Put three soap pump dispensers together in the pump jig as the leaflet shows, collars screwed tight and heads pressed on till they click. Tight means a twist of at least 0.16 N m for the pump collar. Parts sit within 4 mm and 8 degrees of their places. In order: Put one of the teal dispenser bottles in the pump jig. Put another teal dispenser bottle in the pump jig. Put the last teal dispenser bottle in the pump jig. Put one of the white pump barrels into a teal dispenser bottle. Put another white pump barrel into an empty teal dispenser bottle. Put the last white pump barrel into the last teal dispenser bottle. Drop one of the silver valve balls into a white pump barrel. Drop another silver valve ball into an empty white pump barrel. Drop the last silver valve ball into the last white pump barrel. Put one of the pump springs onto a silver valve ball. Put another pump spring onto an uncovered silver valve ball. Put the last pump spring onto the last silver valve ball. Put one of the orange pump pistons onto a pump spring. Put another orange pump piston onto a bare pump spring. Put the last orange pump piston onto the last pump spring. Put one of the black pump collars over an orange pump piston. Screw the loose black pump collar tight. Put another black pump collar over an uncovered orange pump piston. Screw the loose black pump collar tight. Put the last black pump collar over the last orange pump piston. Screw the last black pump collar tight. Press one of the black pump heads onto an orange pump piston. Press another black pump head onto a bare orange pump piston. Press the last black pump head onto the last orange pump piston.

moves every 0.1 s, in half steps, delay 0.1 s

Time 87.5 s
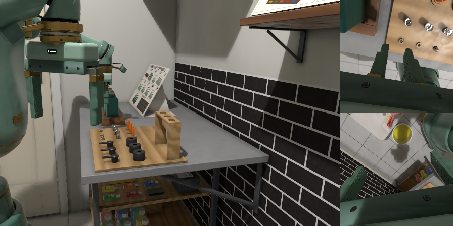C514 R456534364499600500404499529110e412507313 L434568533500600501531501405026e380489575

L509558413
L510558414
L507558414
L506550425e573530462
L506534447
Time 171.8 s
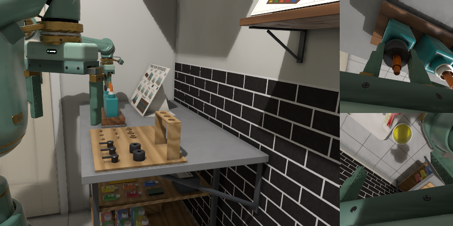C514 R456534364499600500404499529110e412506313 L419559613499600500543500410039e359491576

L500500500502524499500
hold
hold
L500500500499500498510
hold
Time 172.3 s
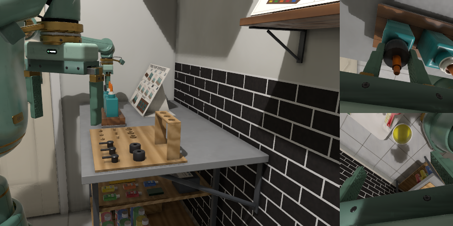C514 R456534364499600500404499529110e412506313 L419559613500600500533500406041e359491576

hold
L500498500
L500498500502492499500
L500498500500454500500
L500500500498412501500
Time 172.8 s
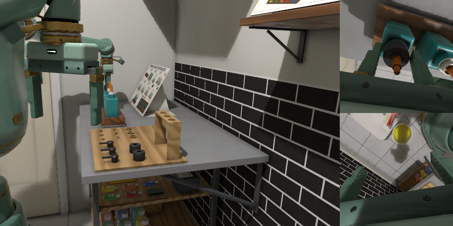C514 R456534364499600500404499529110e412506313 L420559613500600500554500416049e359491576

L500500500500392500500
L497500500500388500500
L497498500499388498500e496502498
L500498500499388498500
L500500500497388500500
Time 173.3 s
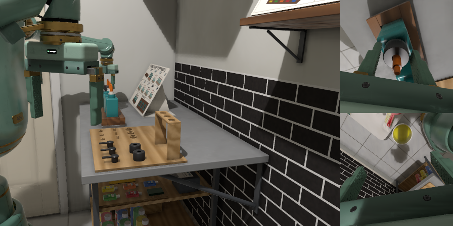C514 R456534364499600500404499529110e412506313 L420559613500600500600500504049e358490576

L500500500497388500500
L500498500499388498500
L499498498500394500500e500502500
L497500500498434501500
hold
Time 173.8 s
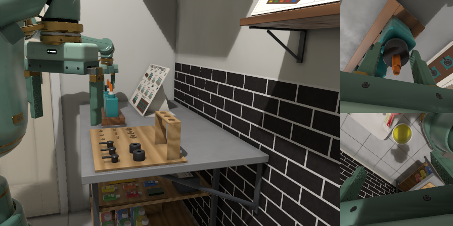C514 R456534364499600500404499529110e412507313 L420559613500600500566500575049e359490576

hold
L499500498500500500460
L500498500500500500460
L500498500500500500460
L500500500500502500490
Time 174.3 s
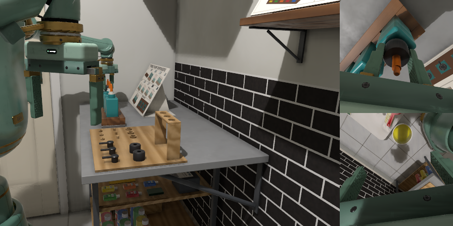C514 R456534364499600500404499529110e412506313 L420559613500600500565500576039e359490576

L500500500500504500490
L500498500502518499490
L500498500502530499500
L500498500500522500500
hold
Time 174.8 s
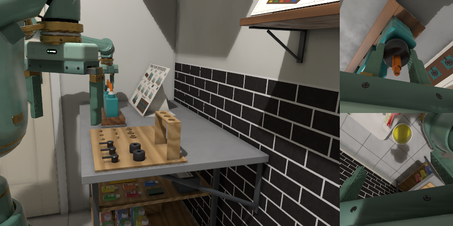C514 R456534364499600500404499529110e412506313 L419559613500600500576500565039e359490576

hold
hold
hold
L502500499502540499500
L502500499502572499500
L500500500502554499500
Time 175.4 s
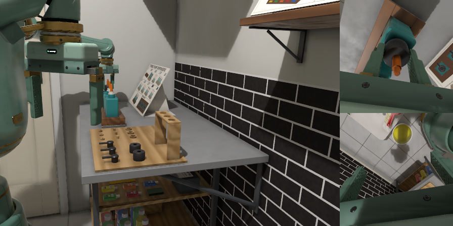C514 R456534364499600500404499529110e412506313 L419559613500600500590500543039e359489576

hold
hold
hold
L501500502502540499500
L501500502502572499500e497508497
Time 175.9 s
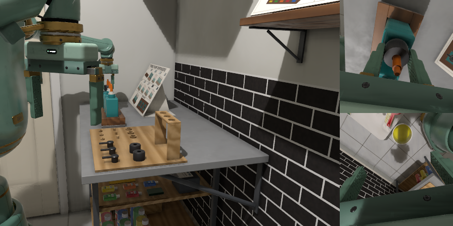C514 R456534364499600500404499529110e412506313 L419559613500600500597500524039e359489576

L501500502502554499500
hold
hold
hold
L501500502502516499500
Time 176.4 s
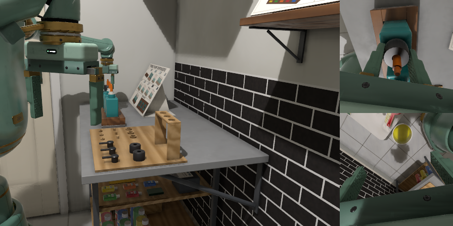C514 R456534364499600500404499529110e412506313 L419559613499600499600501500039e359490576

L501500502502530499500
L500500500502524499500
hold
hold
L501500502503510497500
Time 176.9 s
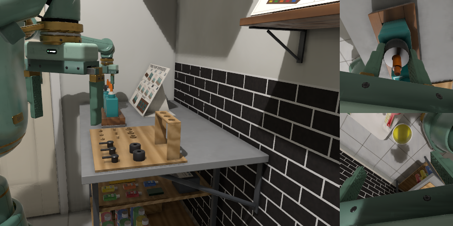C514 R456534364499600500404499529110e412506313 L419559613499600499599500486039e359490576

L501500502503516497500
L501500502502514499500
hold
hold
L503498500502504499513
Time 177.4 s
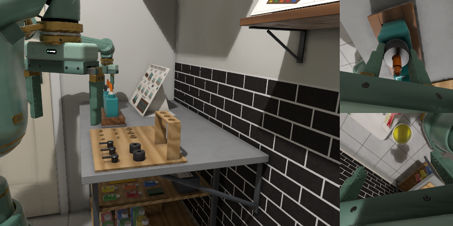C514 R456534364499600500404499529110e412506313 L419559613499600499598500481039e359490576

hold
L500500500
hold
L497496500
L498478501
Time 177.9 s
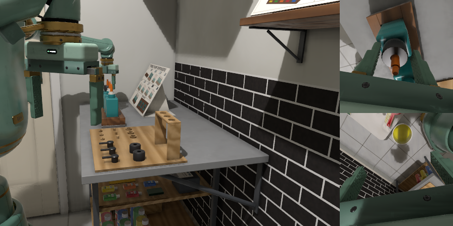C514 R456534364499600500404499529110e412506313 L420559613500600500598500479052e359490576

L502458496500500500506
L509442474500494500500
L519434449500490500500
L528450423500488500500
L535476406498486501500e502502499
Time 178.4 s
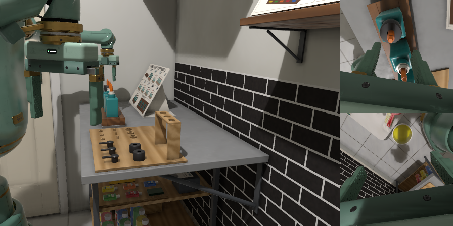C514 R456534364499600500404499529110e412506313 L424545601501600501599500486058e356490575

L540490396498486501500
L541492395497486500500
L540496394497484500500
L538498392497482500500
L538504392497482500500
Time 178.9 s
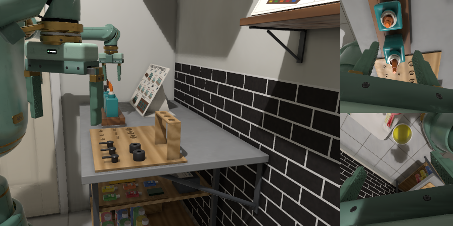C514 R456534364499600500404499529110e412506313 L435544573501600501600499501058e361488576

L540510394497482500500
L540516396498480501500
L537524396498480501500
L537532399497482500500
L537538399497482500500e580480488
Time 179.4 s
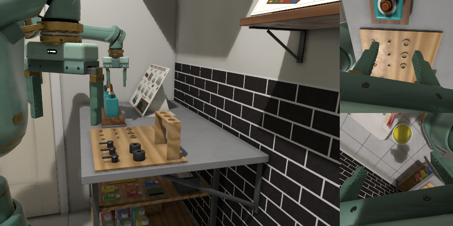C514 R456534364499600500404499529110e412506313 L444549549500600501599500517058e378484575

L537540399497480500500
L536540402497480500500
L535542400497480500500
L535542400499482498500
L536542402499482498500e594500450
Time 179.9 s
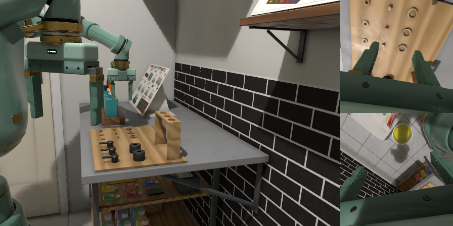C514 R456534364499600500404499529110e412506313 L455561520500600501594500535058e402481567

L536542402497482500500
L535542400497482500500
L535542400499484498500
L536542402499486498500
L536544402499486498500
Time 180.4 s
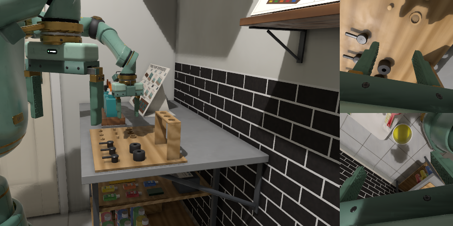C514 R456534364499600500404499529110e412506313 L464571497500600501588500548058e425485549

L535544403497486500500
L532544409497488500500
L525542431
L514534456
L507520478
